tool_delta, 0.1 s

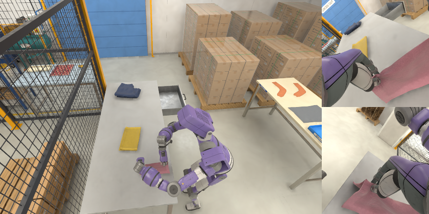R 42 1336 741, 0 100 0, 11 0 -99, 0, tips 15 43 122, 20 57 125, 5 56 124, -12 52 122. L -148 1346 716, 0 100 3, 12 3 -99, 1, tips 17 -42 122, 21 -60 125, 4 -57 125, -12 -53 121. Base. Camera 2262, 0 68 74, 100 -1 0

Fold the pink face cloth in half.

R500495485500500500500t504526487i500481492m500492497r500500500 L501491486500500500499t502476488i499519492m501508497r500500500 B500500500
